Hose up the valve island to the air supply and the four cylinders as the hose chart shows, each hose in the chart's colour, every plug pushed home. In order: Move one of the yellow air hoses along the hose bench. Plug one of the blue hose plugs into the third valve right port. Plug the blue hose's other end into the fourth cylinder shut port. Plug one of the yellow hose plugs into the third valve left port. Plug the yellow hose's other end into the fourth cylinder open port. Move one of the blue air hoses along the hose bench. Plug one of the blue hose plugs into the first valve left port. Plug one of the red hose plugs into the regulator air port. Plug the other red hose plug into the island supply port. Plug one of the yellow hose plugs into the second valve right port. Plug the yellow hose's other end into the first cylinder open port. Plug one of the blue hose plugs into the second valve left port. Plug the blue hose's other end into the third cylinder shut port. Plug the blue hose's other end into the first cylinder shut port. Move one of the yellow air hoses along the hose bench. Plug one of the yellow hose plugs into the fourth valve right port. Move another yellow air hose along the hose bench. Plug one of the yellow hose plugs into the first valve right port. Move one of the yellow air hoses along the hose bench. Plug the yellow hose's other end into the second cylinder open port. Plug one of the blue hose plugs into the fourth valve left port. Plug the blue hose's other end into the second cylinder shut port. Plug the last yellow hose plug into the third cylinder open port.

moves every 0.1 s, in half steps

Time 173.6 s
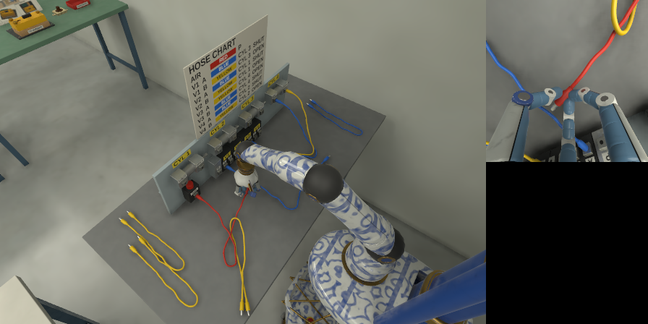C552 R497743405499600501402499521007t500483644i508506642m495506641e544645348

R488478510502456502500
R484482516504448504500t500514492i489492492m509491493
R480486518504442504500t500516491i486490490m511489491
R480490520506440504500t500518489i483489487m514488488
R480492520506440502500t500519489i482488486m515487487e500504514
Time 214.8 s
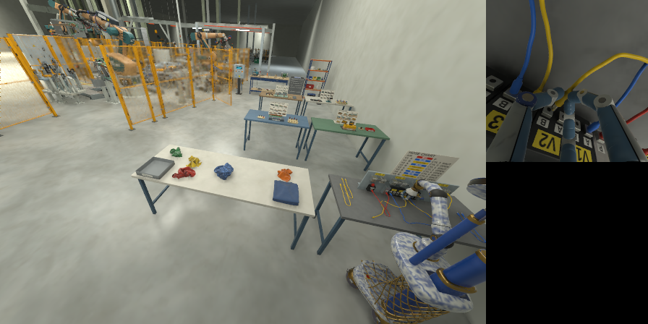C536 R953810543503599511401501513005t500486646i505507643m494508643e907724472

R503510508
R500504504
hold
hold
R504500502500494500500
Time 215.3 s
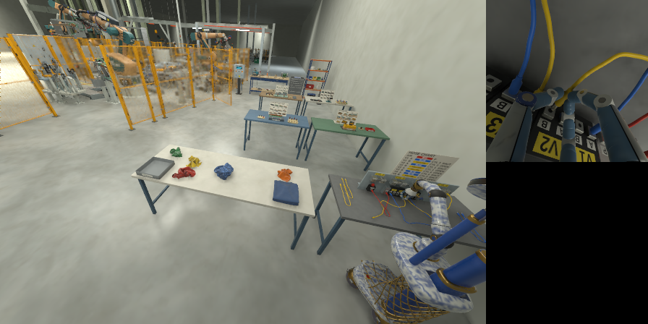C536 R954811544503599511401501513006t500486646i505507643m494508643e907725473

R508502506501490498500
R507504510501492498500
R502506510
R499506511
R500506509
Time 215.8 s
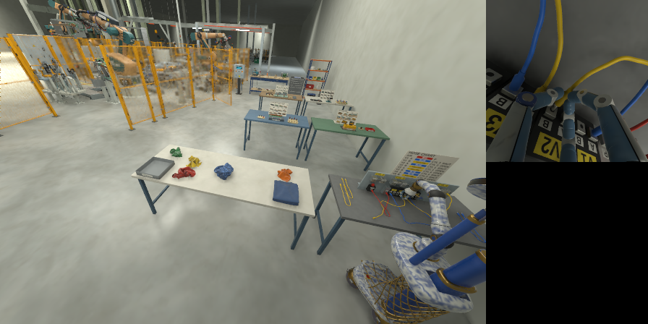C536 R955812546503599512400502508006t500486646i505507643m494508643e909728474

R501504507
R501502507
R500498504502500501500
R500496504t500519489i487489489m513487489
R500494504503500499500t500521488i484487487m515486487
